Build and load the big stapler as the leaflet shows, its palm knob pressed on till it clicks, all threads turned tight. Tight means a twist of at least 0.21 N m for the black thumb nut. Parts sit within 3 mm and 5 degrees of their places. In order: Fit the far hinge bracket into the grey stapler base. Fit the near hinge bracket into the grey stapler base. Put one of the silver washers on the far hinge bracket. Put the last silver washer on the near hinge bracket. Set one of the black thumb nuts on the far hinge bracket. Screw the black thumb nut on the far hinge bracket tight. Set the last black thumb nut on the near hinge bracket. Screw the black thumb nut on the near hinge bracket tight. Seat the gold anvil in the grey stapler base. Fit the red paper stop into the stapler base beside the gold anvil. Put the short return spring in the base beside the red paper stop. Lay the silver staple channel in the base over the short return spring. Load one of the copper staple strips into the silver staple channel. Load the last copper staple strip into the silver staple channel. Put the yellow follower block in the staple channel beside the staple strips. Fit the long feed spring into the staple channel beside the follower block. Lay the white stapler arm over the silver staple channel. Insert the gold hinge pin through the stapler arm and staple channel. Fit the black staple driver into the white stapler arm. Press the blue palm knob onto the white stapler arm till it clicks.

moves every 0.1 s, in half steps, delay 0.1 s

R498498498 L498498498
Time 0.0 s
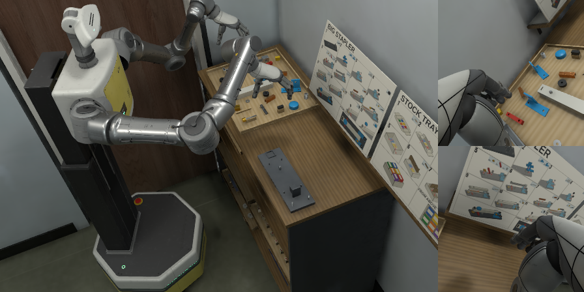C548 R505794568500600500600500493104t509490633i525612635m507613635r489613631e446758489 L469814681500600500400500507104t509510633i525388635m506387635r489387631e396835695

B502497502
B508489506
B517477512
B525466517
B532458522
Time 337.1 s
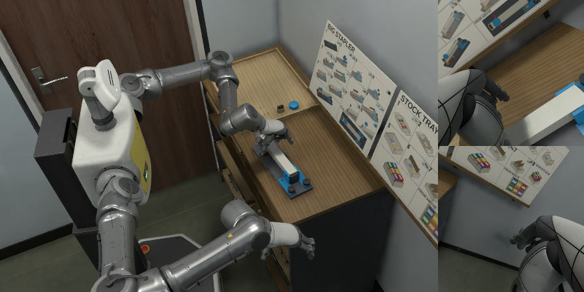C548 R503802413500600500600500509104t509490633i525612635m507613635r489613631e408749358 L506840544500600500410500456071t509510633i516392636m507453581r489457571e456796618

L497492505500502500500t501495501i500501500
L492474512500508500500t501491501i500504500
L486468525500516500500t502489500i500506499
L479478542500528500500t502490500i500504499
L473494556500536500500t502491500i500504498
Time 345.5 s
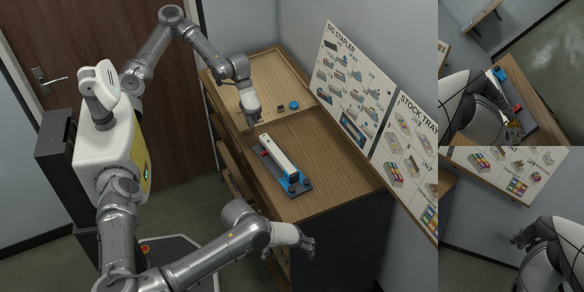C548 R503802413500600500600500509104t509490633i525612635m507613635r489613631e408750358 L484835565500600501463499593004t516463634i517436635m507451568r489454560e417766654

L523500388t502474489
L525500388500496498500t502474489
L525500388500496498500t502474489e593534439
L525498388498496498500t502474490
L523500388498496498500t502474490
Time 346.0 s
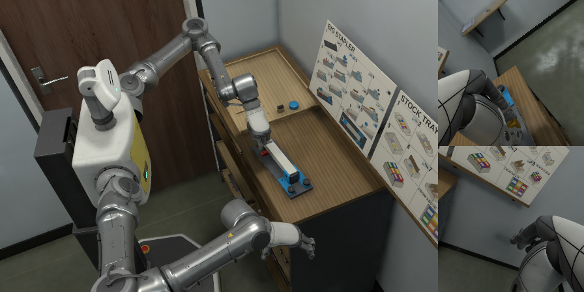C548 R503802413500600500600500509104t509490633i525612635m507613635r489613631e408750358 L490835539500600500460499592003t516463633i517436635m507451568r489454560e440775640

L523504388500496498500t502474490
L524518394500496498500t502474489
L523534402t503474489
L515548426498496498500t503474489
L507554460t503474489
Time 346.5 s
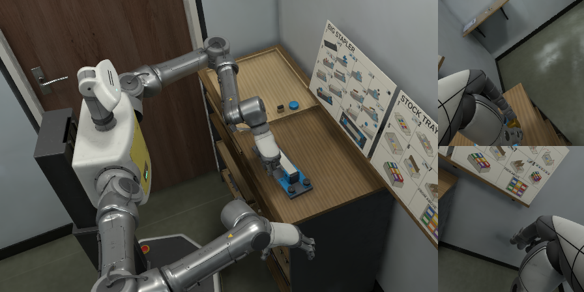C548 R503802413500600500600500509104t509490633i525612635m507613635r489613631e408750358 L496843512500600500457500590003t516463633i517436635m507451568r489454560e457786620

L500550490t503474490
L498536502t503474490
L497522505t503474489
Lt503474489
Lt503474489
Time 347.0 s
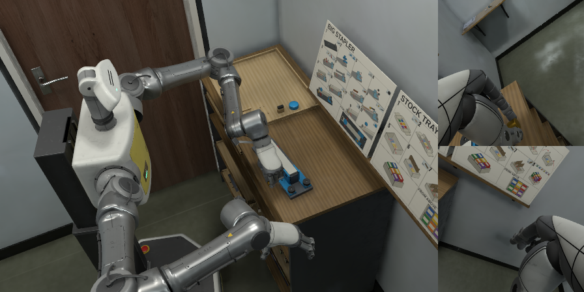C548 R503802413500600500600500509104t509490633i525612635m507613635r489613631e408749358 L496849511501600500457500590003t516463634i517436635m507451568r489454560e457793618

Lt503474489
Lt503474489
L498498502t503474489
Lt503474490
L498498502t503474490
Lt503474489
Lt503474489
Lt503474489
Lt503474489
Lt503474489
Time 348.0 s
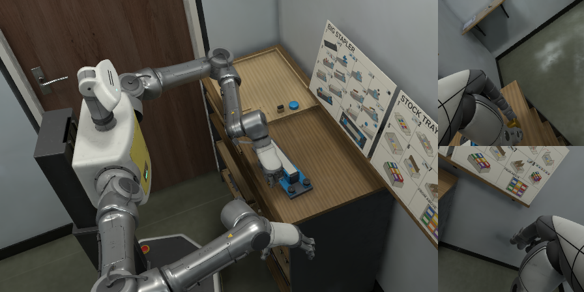C548 R503802413500600500600500509104t509490633i525612635m507613635r489613631e408750358 L496849512501600500457500590003t516463633i517436635m507451568r489454560e457793618

L501498504500496500500t503474489
L503498508502494500500t503474489
L505500507502492500500t503474489
L505498507500492500500t503474489
L505498505t503474489
L505498505500498498500t503474489
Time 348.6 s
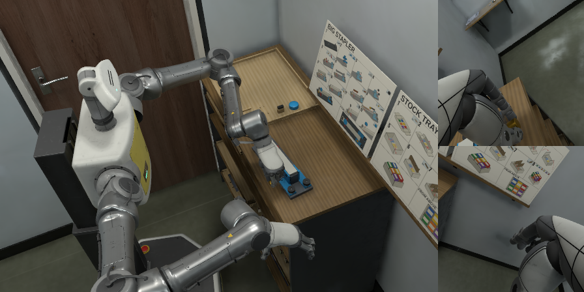C548 R503802413500600500600500509104t509490633i525612635m507613635r489613631e408750358 L498850513500600500452500588003t516463633i517436635m507451568r489454560e456793618

L505498503t503474489
L503498504t503474489
Lt503474489
L501498504t503474489
Lt503474489
Lt503474490
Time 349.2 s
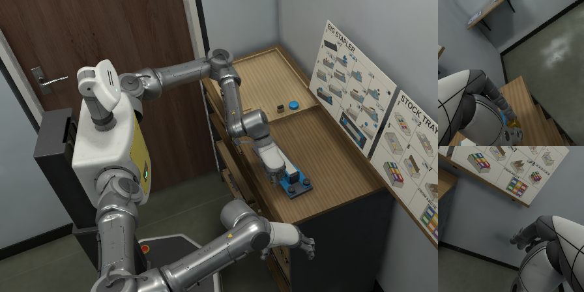C548 R503802413500600500600500509104t509490633i525612635m507613635r489613631e408750358 L499850513501600500452500588003t516463633i517436635m507451568r489454560e456793618

Lt503474490
L503498506t503474489
L505498505t503474489
Lt503474489
Lt503474489
Lt503474489
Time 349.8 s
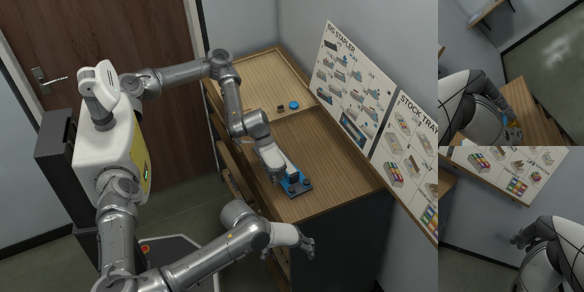C548 R503802413500600500600500509104t509490633i525612635m507613635r489613631e408750358 L500850513501600500452500587003t516463633i517436635m507451568r489454560e456793618

Lt503474489
Lt503474489
Lt503474489
Lt503474489
L496498501t503474489
Lt503474489
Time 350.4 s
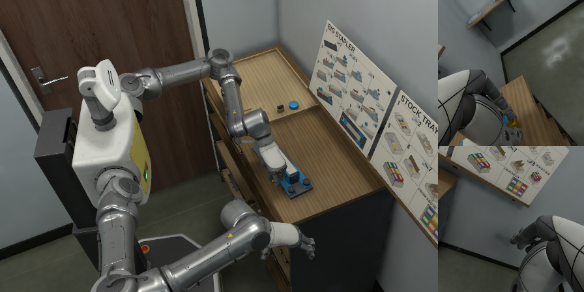C548 R503802413500600500600500509104t509490633i525612635m507613635r489613631e408750358 L500850513501600500452500588003t516463633i517436635m507451568r489454560e456793618

Lt503474490
Lt503474490
Lt503474489
L498498502t504474489
Lt504474489
L501498504t504474489e504490497
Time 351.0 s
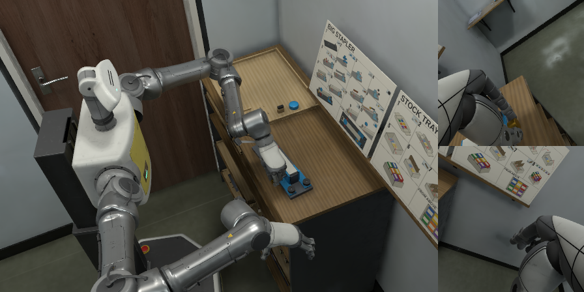C548 R503802413500600500600500509104t509490633i525612635m507613635r489613631e408749358 L499850513501600500452500588003t516463633i517436635m507451568r489454560e456793618

L505498507t504474489
L507498507t504474489
L507498507t504474490
L507498507t504474490
L507498507t504474489
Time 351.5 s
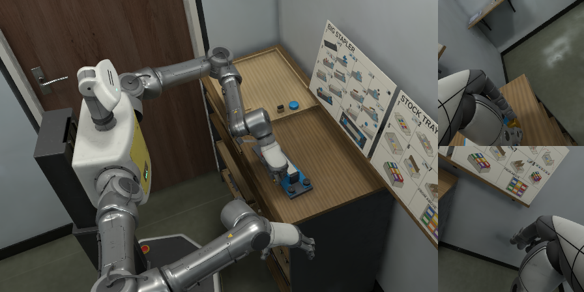C548 R503802413500600500600500509104t509490633i525612635m507613635r489613631e408749358 L502850514501600500452500588003t516463634i517436635m507451568r489454560e457791619

L507498507t504474489
L507498507t504474489
L507498507t504474489
L507498507t504474489
L507496507t504474490
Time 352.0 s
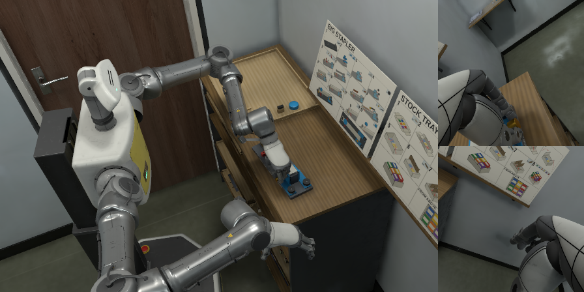C548 R503802413500600500600500509104t509490633i525612635m507613635r489613631e408749358 L504850516501600501452500588003t516463633i517436635m507451568r489454560e457791619

L507496507
L509498506
L509498506
L507498505
L505498505
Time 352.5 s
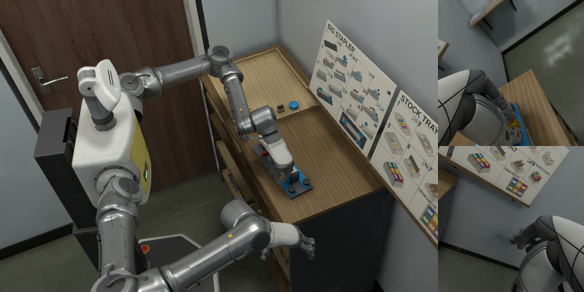C548 R503802413500600500600500509104t509490633i525612635m507613635r489613631e408749358 L507849517501600500452500588004t516463634i517436635m507451568r489454560e457790619

L507498507
L507498507
L507498507
L505498505
L503498506
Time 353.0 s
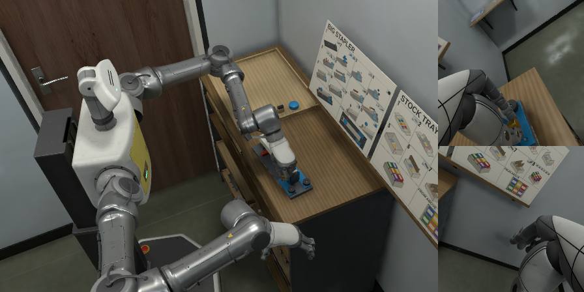C548 R503802413500600500600500509104t509490633i525612635m507613635r489613631e408749358 L509850518501600500452500587004t516463634i517436635m507451568r489454560e457789618

hold
L498498502
hold
hold
Lt502486496i502513496
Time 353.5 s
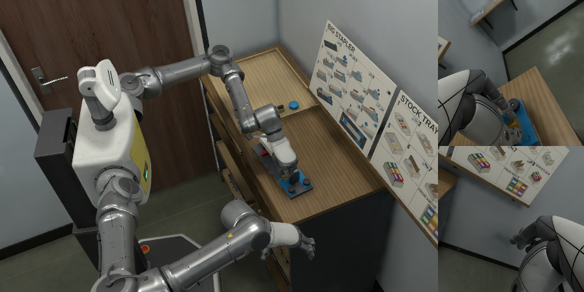C548 R503802413500600500600500509104t509490633i525612635m507613635r489613631e408749358 L510850518501600500452500588004t516463634i517436635m507451568r489454560e457789618

Lt500499500i500501500
Lt500501500i500499500
hold
Lt500500499i500500499
Lt500500499i500499500
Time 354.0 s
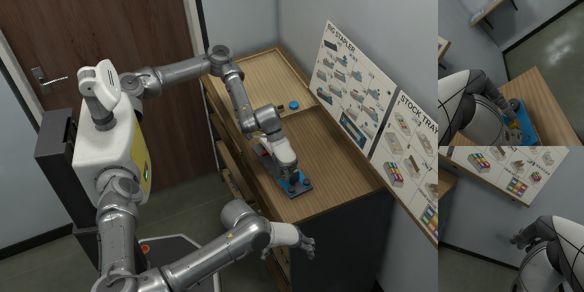C548 R503802413500600500600500509104t509490633i525612635m507613635r489613631e408749358 L510849518501600500452500587007t516466634i517433635m507451568r489454560e457789618

Lt500504500i500495500m500500501r500500501
Lt499506500i499494500m500499504r500502505
Li499496500m500502508r500501506
Lt499502500i499499500m499502508r500501506
Lr500501506
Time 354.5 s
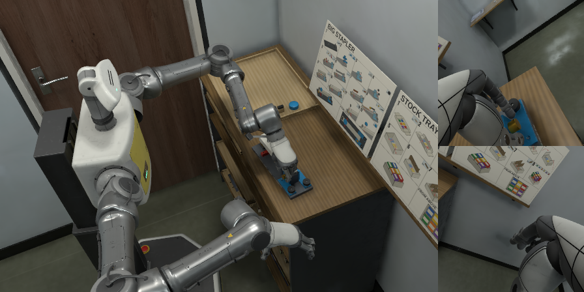C548 R503802413500600500600500509104t509490633i525612635m507613635r489613631e408749358 L510849518501600500452500587015t515471634i516427635m507452574r489455565e457789618

hold
L498488502m500500502r500501503
L498470502m500500502
L498456500m500500502
L498448500m500500502
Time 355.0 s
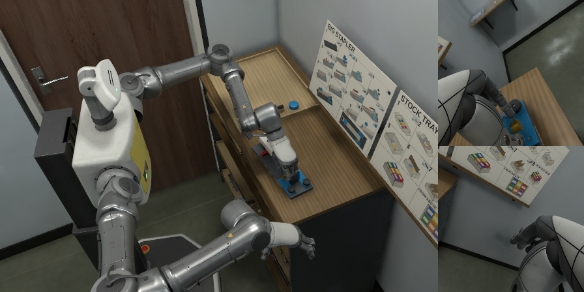C548 R503802413500600500600500509104t509490633i525612635m507613635r489613631e408749358 L510846518501600500452500587014t515471634i516427635m507453578r489457571e457786619

L498458502
L498476502
hold
hold
hold
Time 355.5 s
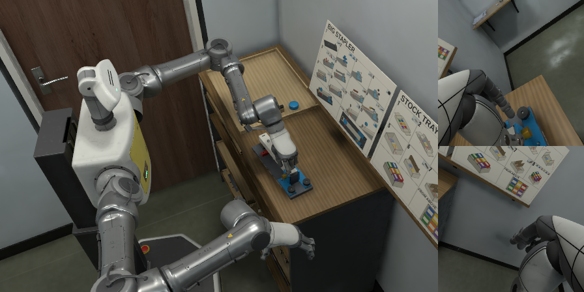C548 R503802413500600500600500509104t509490633i525612635m507613635r489613631e408749358 L510839518501600500452500587014t515471634i516428635m507454580r489457571e458783619

Lt500501501i500498501m500499501
Lt498509502i500488503m499499512
Lt496523502i503476502m498485537
Lt495532499i506469499m499461549
Lt496529497i506476497m499439538
Li506485497m502455516
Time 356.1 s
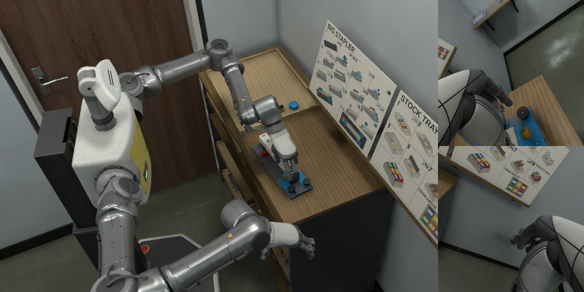C548 R503802413500600500600500509104t509490633i525612635m507613635r489613631e408749358 L510839518501600500452500587082t510503635i522394636m505415632r489457571e458783619

Lm502474503
Lm501490500
Li501499500
hold
L497490509t501494501i500507501m500505500
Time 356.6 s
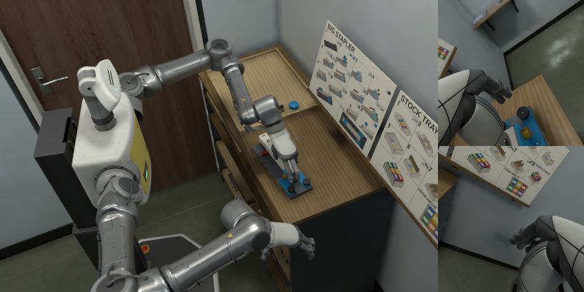C548 R503802413500600500600500509104t509490633i525612635m507613635r489613631e408749358 L510839518501600500452500587104t509510633i526387635m506388635r489457571e458783619

L498476521t501491501i500510501m500509500
L500472547500502500500t502489500i500511500m500511500
L502482579t502490500i500510500m500511500
L504494603500504500500t502490500i500510500m500510500
L506500611500504502500t502490500i500511500m500510500
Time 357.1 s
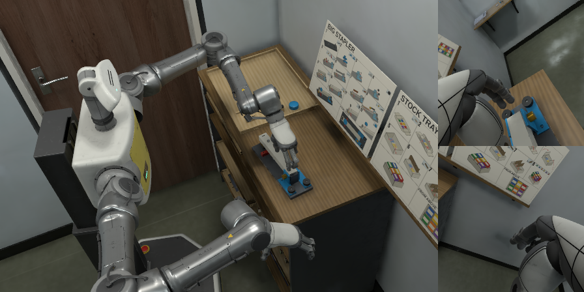C548 R503802413500600500600500509104t509490633i525612635m507613635r489613631e408749358 L510835532501600501453500588074t511495634i525404636m506404635r489457571e451778629

L506498613500506502500t502489500i500511500m500511500e452476551
L506498611t502489500i500511500m500511500e454476547
L506498611500504500500t502490500i500510500m500511500e453484545
L504500611500504500500t501491500i500510500m500511500e456488536
L504498611500506500500t501491500i500507500m500511500
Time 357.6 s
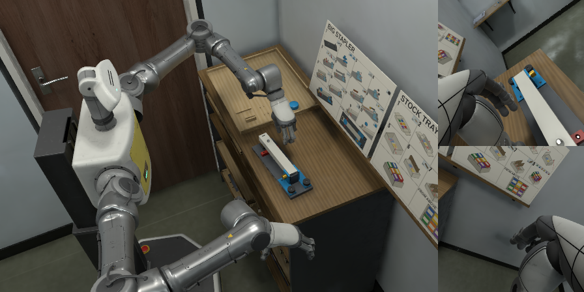C548 R503802413500600500600500509104t509490633i525612635m507613635r489613631e408749358 L512836561501600500457500590041t514479634i525422636m506421635r489457571e437773641

L505498609t501491500i500506500m500505500
L505498609500504502500t500498500i500505500m500504500
L505498609500506502500t500497500
L506498611t500499500
L506498611502504500500t501489497i499506498m500505498r500500498e478498512
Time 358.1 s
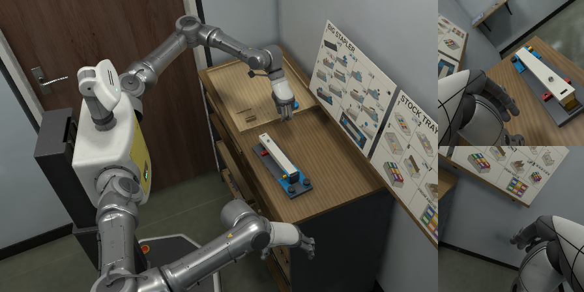C548 R503802413500600500600500509104t509490633i525612635m507613635r489613631e408750358 L515835592501600500461501592025t515471634i525429636m506429635r489457571e428773648

L504502611502504500500t500499500i500500499m500501500r500500501e488502510
L503506609500506502500t500496499i500502499m500502499r500500501e494504503
L504518603500506502500t500491498i500504499m500504499r500499498
L504536593t499502501i500498501m500499501r500499500
L504544568502502500500r500500501
